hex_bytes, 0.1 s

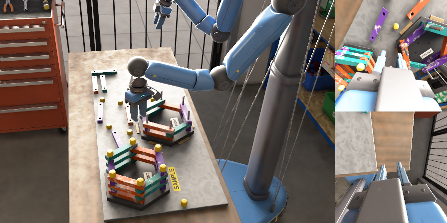R -13 906 1855, -26 96 11, -34 -20 92, 32. L -72 982 1214, 1 100 0, 71 -1 70, 32. Base. Camera 2020, 3 62 78, 100 -4 0

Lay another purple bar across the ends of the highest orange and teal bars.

800800800800800800A908517618387F57FB8E7A90800800800
